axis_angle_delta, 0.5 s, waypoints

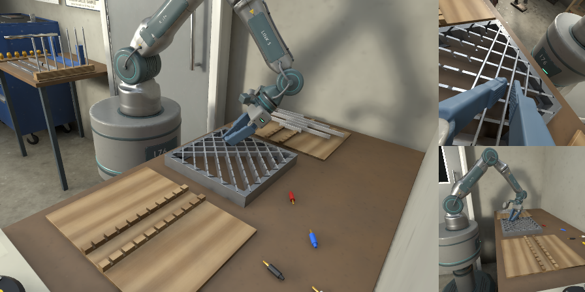R 430 53 863, -45 -47 -76, -75 66 5, 11. Base. Camera 954 -575 1273, -59 66 -47, 72 69 6

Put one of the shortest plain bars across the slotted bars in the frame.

position: 0.2 2.6 3.4; rotation: -0.09 -0.09 -0.99 4.0
base: 0.0 0.0 0.0
